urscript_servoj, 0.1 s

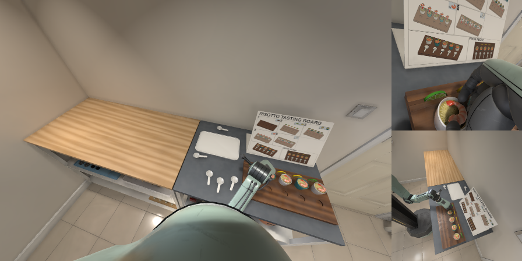R joints 27 4 121 -6 -85 24, 534 -228 59, 15 9 -98, 65 -76 3, 22, tips 23 27 129, 23 85 130, 8 52 89, -13 49 79. Torso joints 687. Base. Camera 107 21 787, 66 18 -73, 26 -96 0
servoj([0.4790, 0.0635, 2.1058, -0.1038, -1.4853, 0.4123])
rq_move(206)
set_thumb([0.023, 0.027, 0.129])
set_index([0.023, 0.085, 0.130])
set_middle([0.008, 0.052, 0.089])
set_ring([-0.013, 0.049, 0.079])
set_torso([0.687])
set_base([0.000, 0.000, 0.0000])

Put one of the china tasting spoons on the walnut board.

servoj([0.4770, 0.0704, 2.1200, -0.1050, -1.5065, 0.4117])
rq_move(198)
set_thumb([0.022, 0.024, 0.129])
set_index([0.022, 0.088, 0.130])
set_middle([0.008, 0.052, 0.090])
set_base([0.000, 0.000, 0.0004])
